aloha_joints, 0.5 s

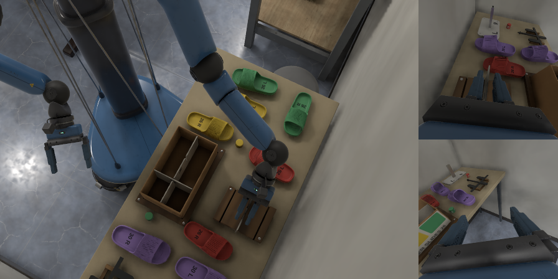R joints -43 -48 129 -63 -57 -97, 316 -224 145, 85 -22 -47, -26 -97 0, 94. L joints 14 22 66 53 -69 102, 664 191 106, 51 -64 -57, -79 -62 -1, 24. Torso joints 745. Base. Camera 779 24 1367, -29 13 -95, 41 91 0
[0.248, 0.380, 1.144, 0.933, -1.199, 1.775, 0.25, -0.743, -0.840, 2.247, -1.092, -0.992, -1.693, 1.00, 0.745, 0.000, 0.000, 0.000]

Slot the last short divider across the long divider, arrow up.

[0.249, 0.380, 1.138, 0.935, -1.196, 1.769, 0.00, -0.743, -0.841, 2.247, -1.092, -0.992, -1.692, 1.00, 0.745, 0.000, 0.000, 0.000]
